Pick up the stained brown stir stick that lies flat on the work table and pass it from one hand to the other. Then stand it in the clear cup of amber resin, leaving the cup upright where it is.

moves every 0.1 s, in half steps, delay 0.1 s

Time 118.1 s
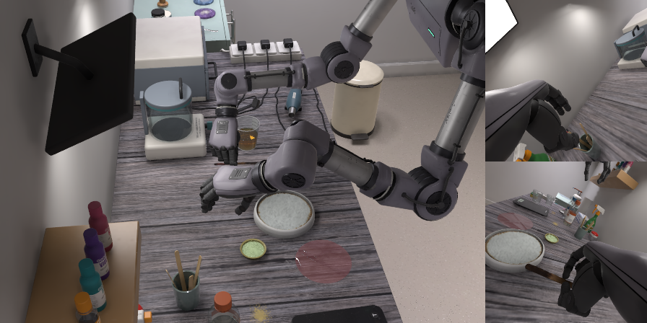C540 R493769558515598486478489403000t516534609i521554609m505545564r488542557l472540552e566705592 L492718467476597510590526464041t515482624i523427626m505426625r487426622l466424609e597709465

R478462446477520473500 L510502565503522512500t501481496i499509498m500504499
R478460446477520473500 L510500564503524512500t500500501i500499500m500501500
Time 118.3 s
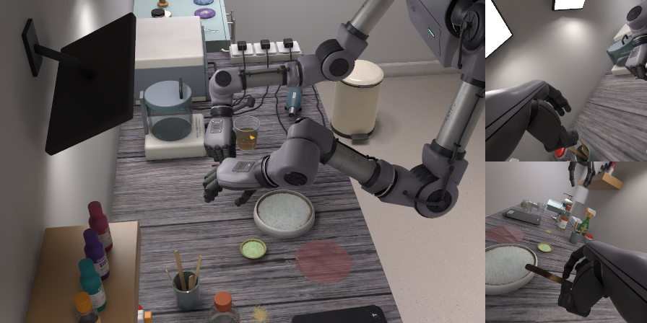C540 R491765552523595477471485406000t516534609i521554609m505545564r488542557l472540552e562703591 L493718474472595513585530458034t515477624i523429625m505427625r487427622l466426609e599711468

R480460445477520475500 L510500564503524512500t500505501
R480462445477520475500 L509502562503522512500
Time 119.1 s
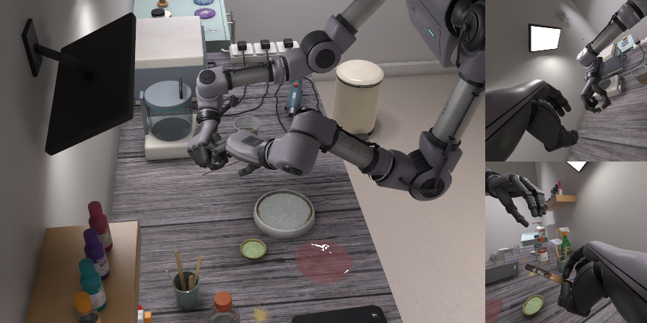C540 R484748528544568441438476426000t516534609i521554609m505545564r488542557l472540552e551694587 L496718501462589527560545434036t515478624i523427625m505428625r487427622l466426609e601714485

R484468454480518478500 L509502551502518510500
R489476464485514483500 L506502540502514508500
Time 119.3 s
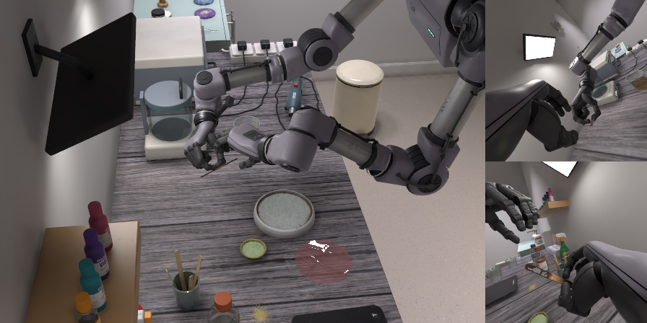C540 R482744522546559434431476432000t516534609i521554609m505545564r488542557l472540552e549692585 L497718508460587530553548430036t515478624i523427625m505428625r487427622l466426609e601715490

R492484475489510488500 L506502532501512506500
R494488485494506493500 L503500520
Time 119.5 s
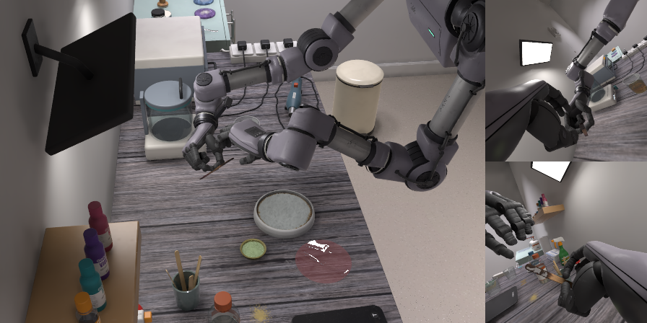C540 R482741519546553429427477436000t516534609i521554609m505545564r488542557l472540552e549691584 L498718512459586532548550428036t515478624i523427625m505428625r487427622l466426609e601715493

hold
hold
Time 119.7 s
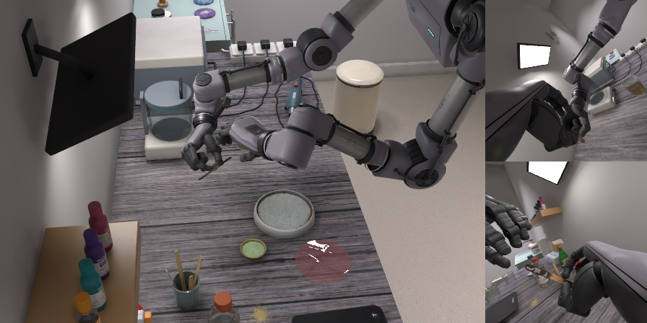C540 R481740517546551427425478438000t516534609i521554609m505545564r488542557l472540552e548691584 L498718513459585533546551427036t515478624i523427625m505428625r487427622l466426609e601715495

hold
L498502500
L490514502503502503500t500497500i500504500m500503500r500504500l501504500
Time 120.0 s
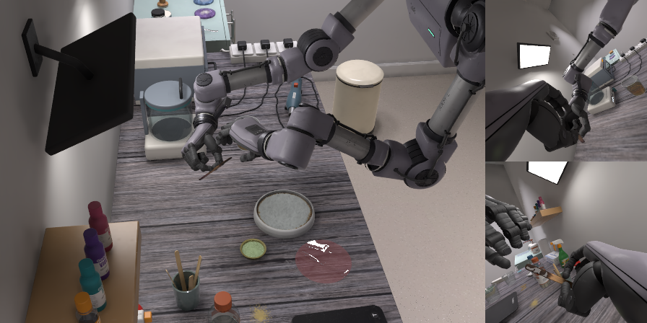C540 R481740517546551427425478438000t516534609i521554609m505545564r488542557l472540552e549691584 L498718513459585533546550427036t515478624i523427625m505428625r487427622l466426609e601715495

L483526504503504505500t500495500i500505500m500504500r500505500l501505500
L479530505503502505500m500504500r500505500l501505500
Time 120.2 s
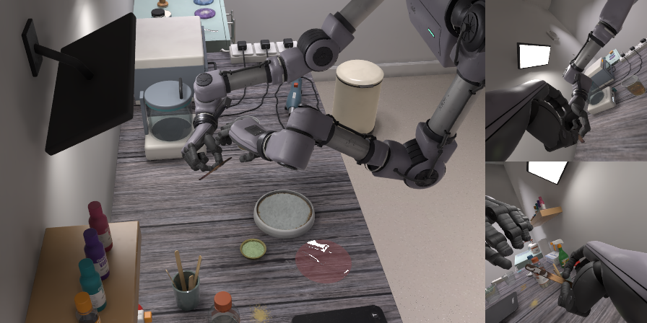C540 R481740517546551427425478438000t516534609i521554609m505545564r488542557l472540552e549691584 L497719514459585534545551427035t515478624i523428625m505428625r487428622l467427609e600714495

L479528505t500496500i500505500m500504500r500505500l501504500
L481526507t500501500i500501500m500499500
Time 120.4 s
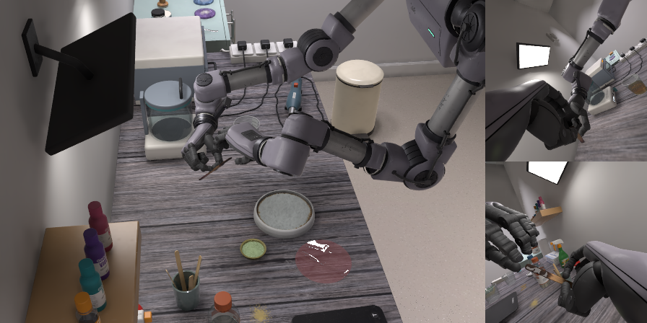C540 R481740517546551427425478438000t516534609i521554609m505545564r488542557l472540552e549691584 L495722514458583535544553427028t515474624i522432625m505431625r487432622l467431609e600714494

L483522504t500494499i500504499m500501500
L488512503t499500500i500501500l500501500
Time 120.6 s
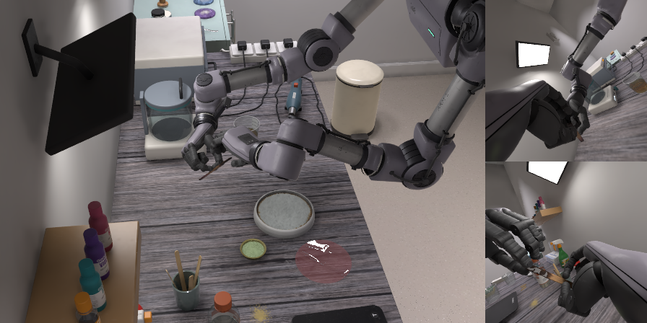C540 R481740517546551427425478438000t516534609i521554609m505545564r488542557l472540552e549691584 L493725515457583536543554428025t515473624i522434625m505433625r488434622l468433609e598714494

Lt500499500m500501500
Lt501492498i500505499m500502499
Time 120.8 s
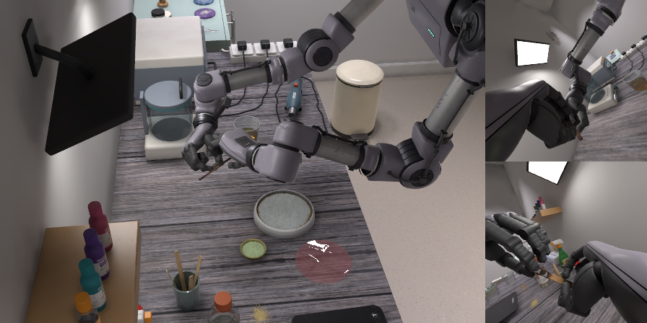C540 R481740517546551427425478438000t516534609i521554609m505545564r488542557l472540552e549691584 L491727515457583536543554428022t515471624i522435625m505433625r488435622l468433609e597714494

Rt502505497i500496499 Lt500500501i500500501m500501500
Lt500501500i500501500m500500501r500502500l500502500
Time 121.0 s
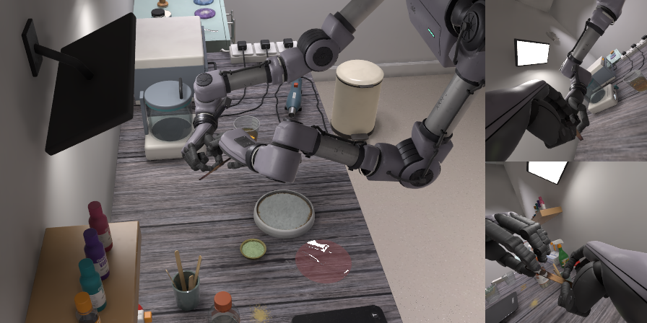C540 R481740517546551427425478438000t516534609i521554609m505545564r488542557l472540552e549691584 L491727515457583536544554428021t515470624i522436625m505433625r488435622l468434609e597714495

Lt499504501l500501500
Lt500498500i500504500m500503500r500505500l501504500
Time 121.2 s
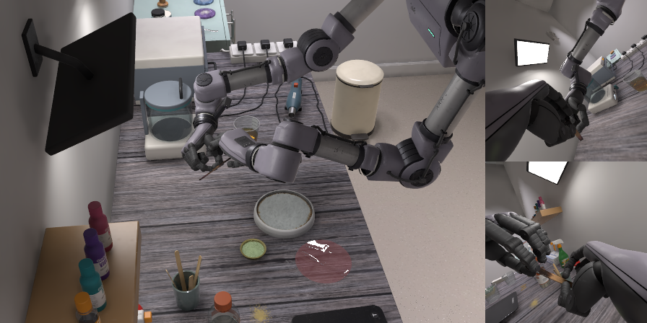C540 R481740517546551427425478438000t516535608i522555610m505545564r488542557l472540552e549691584 L491727515457583536544554428020t515470624i522436626m505434625r488435622l468434609e598714495

Li500504500m500506499r500505500l501505500
Lt500496500i500505500m500506500r500505500
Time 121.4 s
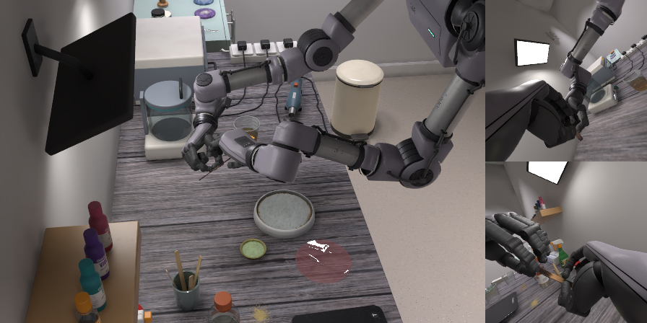C540 R481740517546551427425478438000t516535608i522555611m505545564r488542557l472540552e549691584 L491727515457583536544554428020t515471624i522438625m505434626r488437622l468436609e598714495

Lt500496500i499505500m500505500r500505500l501505500
Rt501503498i500495496 Li500505500m500504500r500505500l501505500
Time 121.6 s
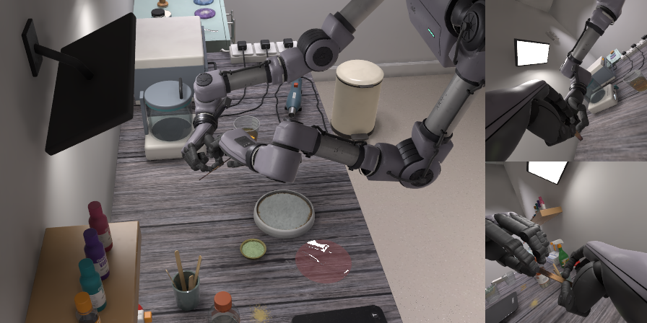C540 R481740517546551427425478438000t516535608i522555611m505545564r488542557l472540552e549691584 L491727515457583536544554428014t515468624i522441625m505438625r488441622l469439609e598714495

Lt500497500i500505500m500505500r500505500l501505500
Lt500496500i499506500m500505500r500505500l501505500
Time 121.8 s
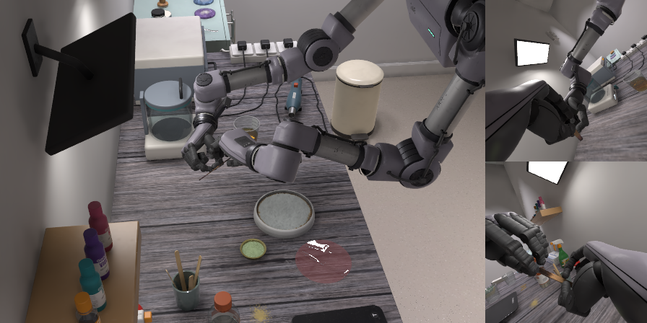C540 R481740517546551427425478438000t516535608i522555611m505545564r488542557l472540552e549691584 L491727515457583536544554428009t515466624i521444626m505441625r488444622l470442609e598714495

Lm500505500l501504500
Lt500496500m500505500
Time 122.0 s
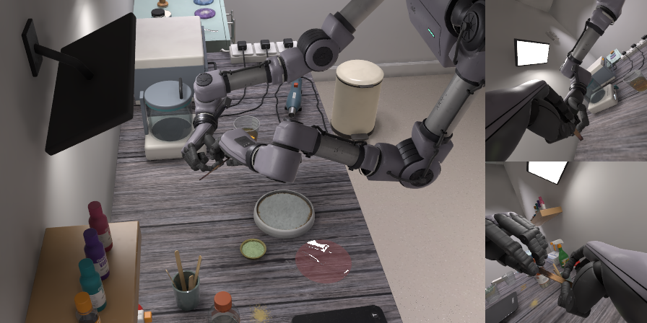C540 R481740517546551427425478438000t516534608i521554610m505545564r488542557l472540552e549691584 L491727515457583536544554428004t515464624i521447626m505444625r489447622l470445609e598714495

Lt500499500i500503499m500500499r500503500l501503500
Lt501494498i500505498m500500499r500504500l501504500
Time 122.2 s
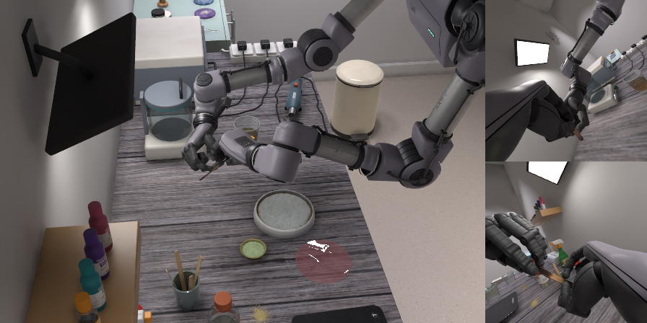C540 R481740517546551427425478438000t516534608i521554610m505545564r488542557l472540552e549691584 L491727515457583536544554428001t515463624i521448626m505447625r489449622l471447609e598714495

hold
Lt501493498i500506498m500502500
